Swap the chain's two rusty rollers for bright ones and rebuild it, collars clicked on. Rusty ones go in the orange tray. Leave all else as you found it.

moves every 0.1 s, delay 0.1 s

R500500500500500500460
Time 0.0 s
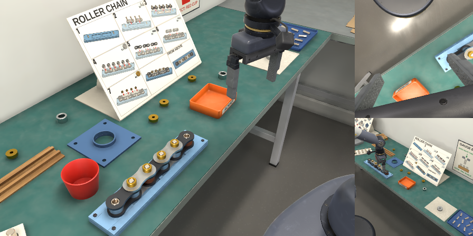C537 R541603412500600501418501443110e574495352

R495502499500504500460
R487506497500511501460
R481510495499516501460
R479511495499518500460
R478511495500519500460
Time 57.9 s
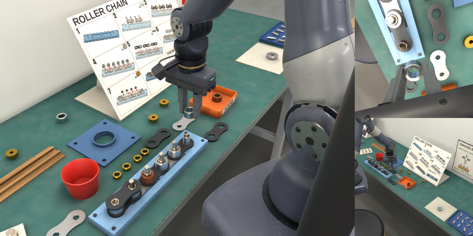C537 R506628418501600500420500560028e537500381

R496502485
R499500495
hold
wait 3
R501500501
hold
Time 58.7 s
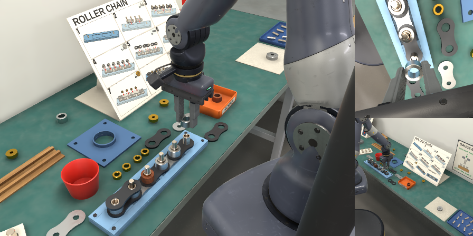C537 R505629414501600500420500559028e536500379

R501500501
hold
hold
hold
R500513499
R500525499
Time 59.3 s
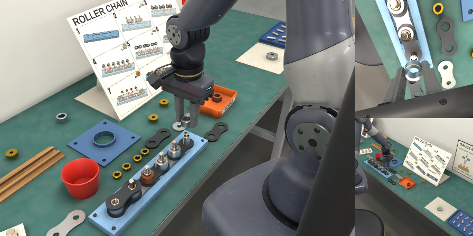C537 R505631414501600500420500559028e535501381

R500523500
R501515500
R501513500
R501513500
R501511500
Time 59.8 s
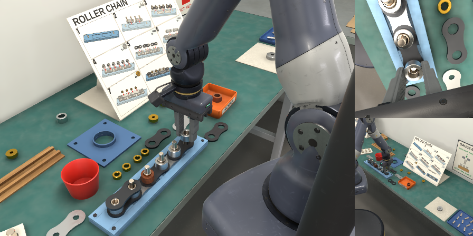C537 R505641414501600500420501559028e528506388

R501507500
R500503500
hold
hold
R501500500500500500515
R501500500500500500514
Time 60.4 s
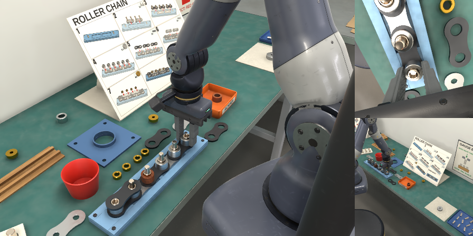C537 R505643414501600500420500559028e527507390

hold
hold
R500495500
R500487500
R495484492
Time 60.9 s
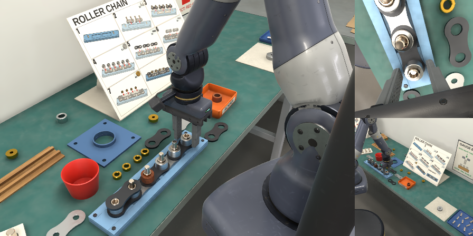C537 R505642414501600500420501559042e528506388

R487487479
R479493469
R474497463
R473500459
R473500458
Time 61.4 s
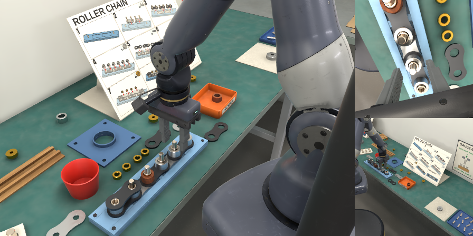C537 R494637400501600501420500559042e524503377

R475502462
R479506469
R486511480
R494514491
R500511499
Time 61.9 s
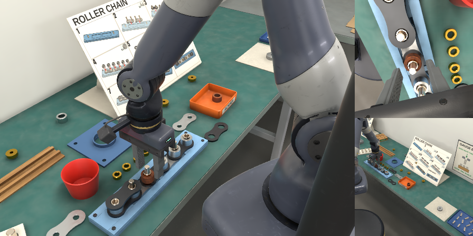C537 R483641384501600500419500559042e515506371

R501505501
hold
hold
hold
R501499499
R500499499500500500476
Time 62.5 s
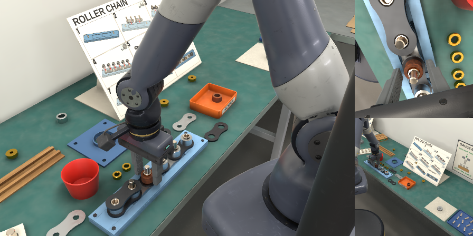C537 R483643384500600500420500559042e514507371

hold
hold
hold
R501499500
R501494500
R501487500
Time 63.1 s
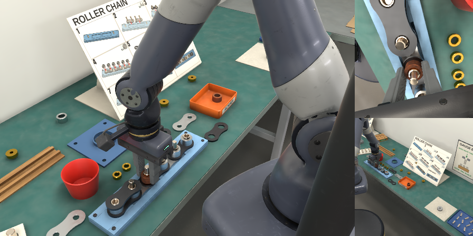C537 R482643383501600500420501559028e515507371

R501476500
R501469500
R501478500
hold
hold
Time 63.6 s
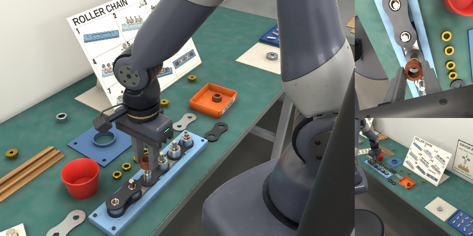C537 R483632383500600500420500559028e524502368

hold
R506493511
R513488523
R520492536
R524499545
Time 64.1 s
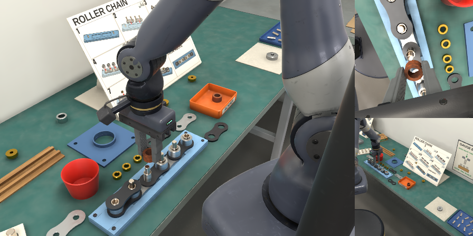C537 R486629390500600500420500559028e529500371

R526502549500499500500
R527502550
R527502549
R527502550
R527502550
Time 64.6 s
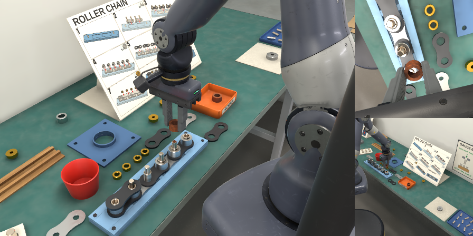C537 R501630417500600499419501559028e534502384

R527503550501500500500
R527503549
R527502550
R526503550
R525505548
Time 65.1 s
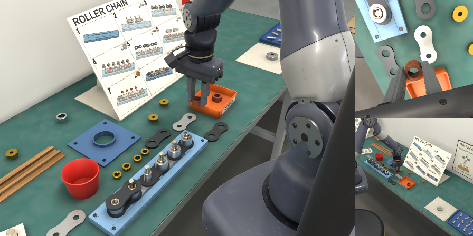C537 R516631444500600499419500559028e539507399

R521509538
R515512526
R507508513
hold
hold
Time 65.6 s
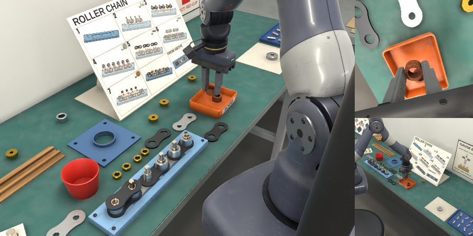C537 R524636459501600500419501559028e541512408

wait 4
R500499499
hold
hold
hold
R501508499
R500517499
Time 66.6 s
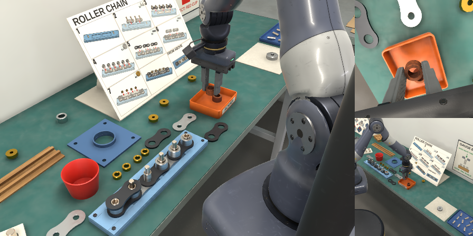C537 R524636459501600500419500559028e541513408

R500521499
R500521500
R501517500
R501510499
R501504499
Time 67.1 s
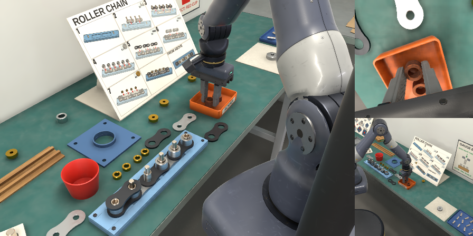C537 R524647459501600500419501559028e539518414

hold
hold
hold
R500499499500500500515
R500499499500500500512
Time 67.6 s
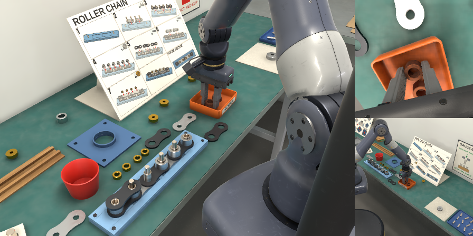C537 R524647459501600500419501559033e538518414

hold
hold
R501497500
R501493500
R500488500
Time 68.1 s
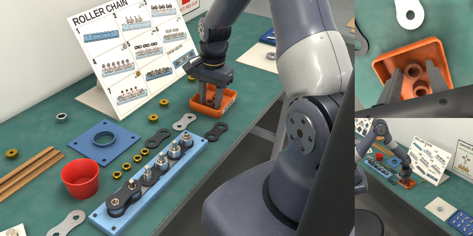C537 R524646459501600500419501559040e539518413

R500485500
R500478500500500500505
R500467499
R500456499500500500497
R499449499
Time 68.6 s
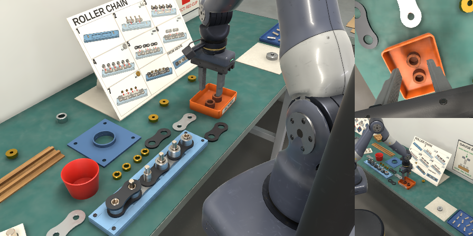C537 R524631459501600500419501559043e542510404

R490451498
R476457496
R462470494
R452482493
R448491492
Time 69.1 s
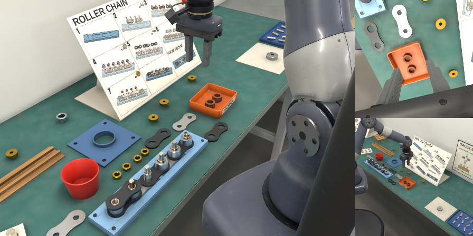C537 R508611457501600500419501559042e539505394

R446494491
R446494491
R447493492
R447493492
R447493492
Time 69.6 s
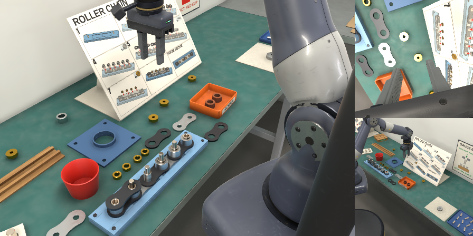C537 R477607453501600500419501559042e525510395

R448493492
R447493491
R446494491
R446493492
R447493492500499501500
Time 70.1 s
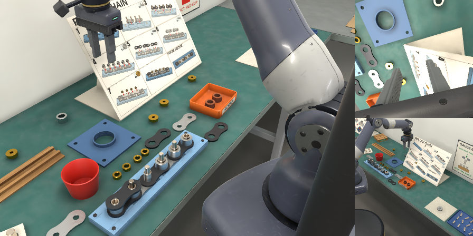C537 R447603449501600500419501559042e509521397

R448493492
R449498492
R450507492
R462523494
R481541497
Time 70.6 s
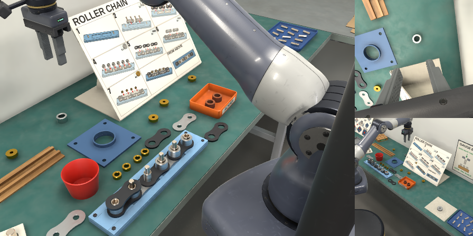C537 R420607445501600500419501559042e491543399

R494551499
R500554500
R502549500
R502538500
R502524500
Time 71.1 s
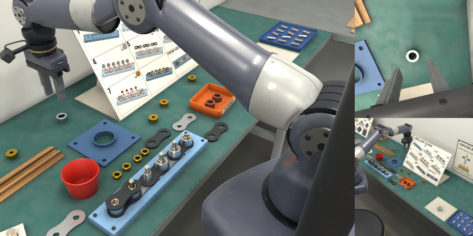C537 R418634445500600500419500559042e487553401

R501509500
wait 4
R502499500
hold
R502498500
hold
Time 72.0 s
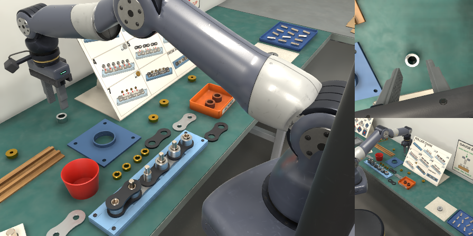C537 R419636445500600500419500559042e487553401

hold
hold
R502512498
R503525497
R503528498
R502521500
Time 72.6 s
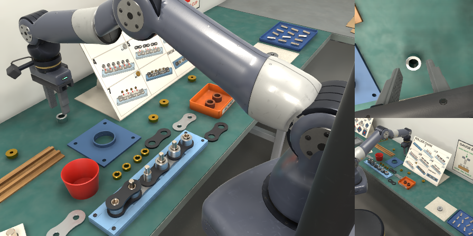C537 R419644444500600500419500559042e486556401

R502513500
R501505500
hold
hold
R501499499500500500476
hold
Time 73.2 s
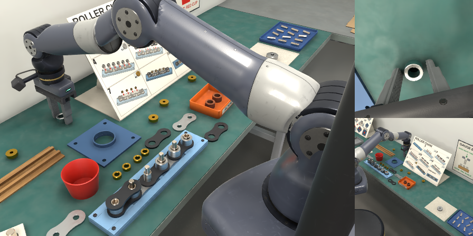C537 R419649445500600500419500558042e485558402

hold
hold
hold
hold
R501498500
R501494500
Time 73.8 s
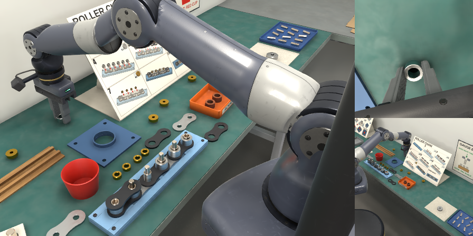C537 R419649444500600500419500558027e485558402

R501489500
R501482500
R501479500
R502486499
hold
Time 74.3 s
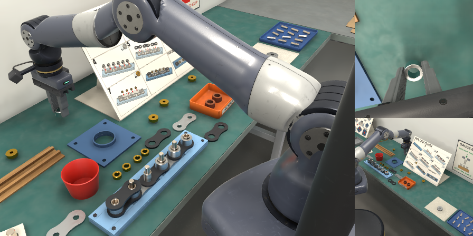C537 R419641445500600500419500558027e486554401

R501499500
hold
R502497499
R506489495
R512482489
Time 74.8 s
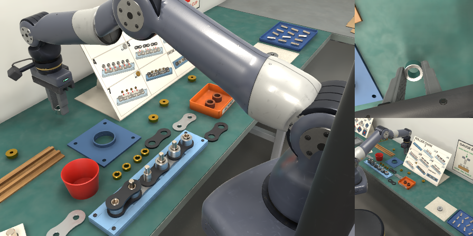C537 R420641444500600500419500559027e487552400

R524482479
R533487470
R537490465
R539492465
R539494466500501499500
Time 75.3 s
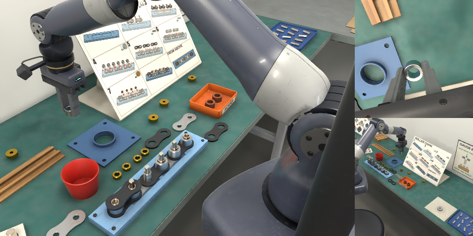C537 R435633430500600500419500558027e498528391

R538494465
R538494464
R539493465
R539493465
R538494466
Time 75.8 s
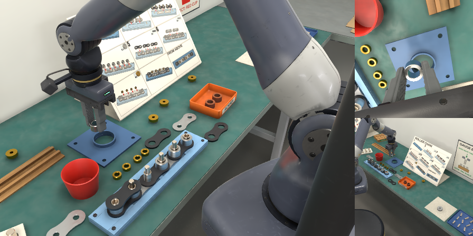C537 R455631410500600501419500559027e510512380

R539494465
R539494465
R538494466
R536495467
R530499473
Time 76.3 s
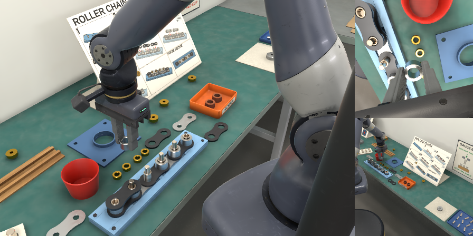C537 R475628391500600501419500559027e524502369

R522502481
R511502491
R503500498
hold
hold
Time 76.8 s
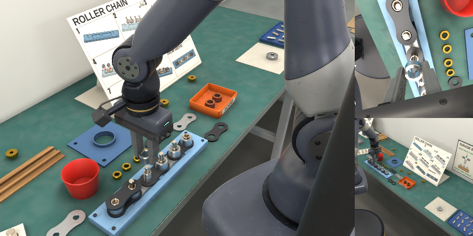C537 R482628383500600500419500559027e527500367

hold
hold
R501500501
hold
R500500500
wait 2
R501513501
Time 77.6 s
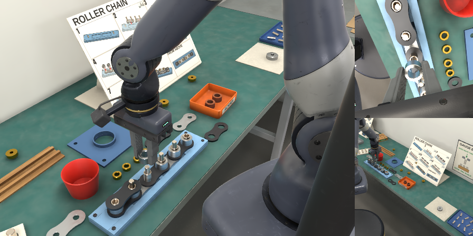C537 R482629383500600500419500559027e527500367

R501526501
R501524500
R501515500
R501513500
R501513501
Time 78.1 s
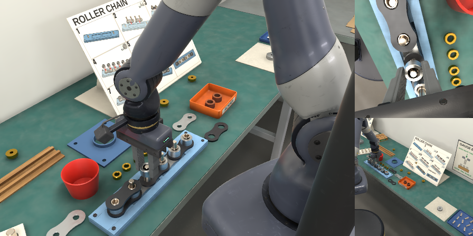C537 R482640384500600500419500559027e517505370

R501511500
R501507500
hold
hold
R501500500500500500514
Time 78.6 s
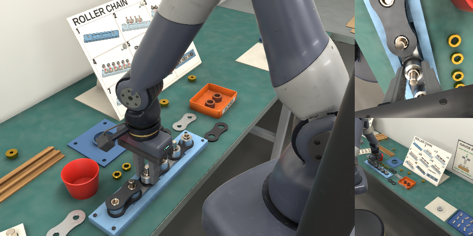C537 R482643384500600500419500559027e514507372

hold
hold
hold
R501498500
R501491500
